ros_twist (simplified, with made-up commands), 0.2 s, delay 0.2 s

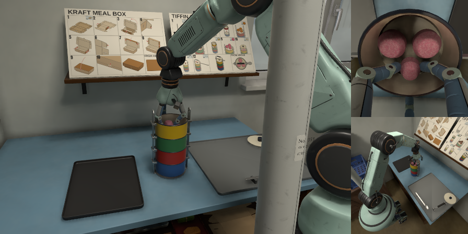R 527 176 190, 13 -3 -99, 51 86 4, 63, tips 0 -26 146, 24 15 147, -56 32 146. Base. Camera -277 431 545, 88 -31 -37, -32 -95 3

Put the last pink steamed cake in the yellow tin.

twist: {linear: {x: 0.000, y: 0.000, z: 0.000}, angular: {x: 0.00, y: 0.00, z: 0.00}}
gripper: {position: 0.068}
thumb: {thumb_x: 0.000, thumb_y: 0.003, thumb_z: 0.005}
index: {index_x: -0.013, index_y: -0.013, index_z: 0.000}
middle: {middle_x: 0.000, middle_y: 0.000, middle_z: 0.000}
cmd_vel: {linear: {x: 0.000, y: 0.000}, angular: {z: 0.00}}
